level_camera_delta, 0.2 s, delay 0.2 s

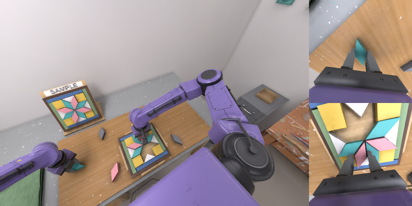R -71 658 286, 0 100 0, -87 0 -49, 42. L -415 669 129, 0 100 1, 31 -1 95, 33. Base. Camera 718, 0 77 64, 100 0 0

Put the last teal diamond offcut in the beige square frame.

R518485566500499500506 L575457516499517500490 B500500500
